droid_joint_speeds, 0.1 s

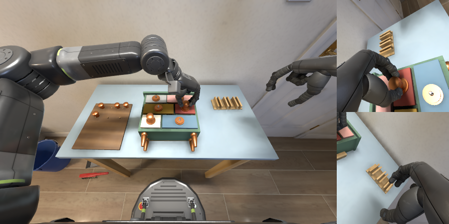R joints 147 88 -106 123 99 -82 19, 381 -345 230, 0 0 -100, 94 33 0, 55, tips 15 12 125, 24 81 125, 6 82 125, -10 40 66, -22 39 59. L joints 106 23 -89 105 93 -56 11, 428 -70 136, 0 0 -100, -30 96 0, 20, tips 16 -29 124, 24 -64 125, 6 -64 125, -10 -42 56, -22 -41 51. Torso joints 211. Base. Head 0 46. Camera 133 -1 468, 60 0 -80, 0 -100 0

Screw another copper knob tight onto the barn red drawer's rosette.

[0.03, -0.01, 0.02, -0.01, 0.02, -0.03, 0.01, 0.43, 0.000, 0.000, 0.000, 0.000, 0.000, 0.000, 0.000, 0.000, 0.000, 0.000, 0.000, 0.000, 0.000, 0.000, 0.000, -0.25, -0.25, 0.30, -0.76, 1.15, -0.66, -2.42, 0.95, 0.000, 0.000, 0.000, 0.000, 0.000, 0.000, 0.000, 0.000, 0.000, 0.000, 0.000, 0.000, 0.000, 0.000, 0.000, -0.010, 0.000, 0.000, 0.00, 0.00, 0.00]
